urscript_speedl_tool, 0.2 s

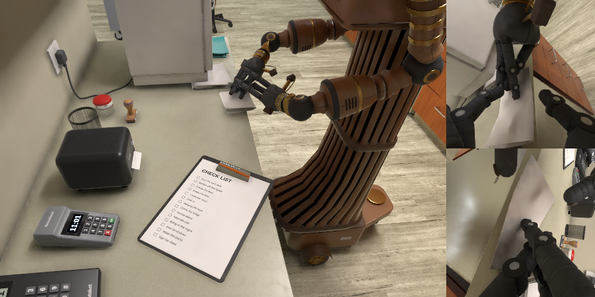R 59 651 997, -52 54 -66, -37 -84 -39, 0, tips 0 25 141, 23 9 156, 0 39 158, -23 10 156. L 118 617 941, -46 32 83, 64 77 6, 48, tips 0 35 145, 23 -103 129, 0 -31 147, -23 -101 131. Camera 1551, 0 69 73, 100 0 0

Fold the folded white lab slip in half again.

speedl(in_tool([0.000, 0.000, 0.000, 0.00, 0.00, 0.00]), a=5) # right
rq_move(255) # right
set_thumb([0.000, -0.006, 0.006]) # right
set_index([0.000, 0.000, 0.000]) # right
set_middle([0.000, 0.008, 0.001]) # right
set_ring([0.000, 0.000, 0.000]) # right
speedl(in_tool([-0.006, 0.006, 0.006, 0.00, 0.00, 0.00]), a=5) # left
rq_move(182) # left
set_thumb([0.000, -0.019, -0.004]) # left
set_index([0.000, 0.015, 0.012]) # left
set_middle([0.000, 0.052, -0.011]) # left
set_ring([0.000, 0.007, 0.003]) # left
